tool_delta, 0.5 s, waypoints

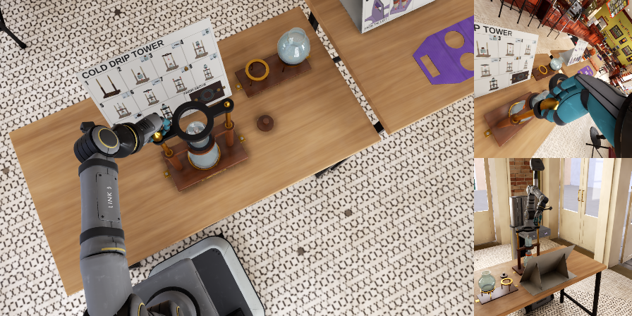R -193 833 265, -2 100 0, 69 1 72, 18, tips 12 24 104, 19 54 105, 3 55 105. Base. Camera 1210, 0 97 24, 100 0 0

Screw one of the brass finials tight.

R501502499498500626486t504523491i498484494m500490497 B500501500
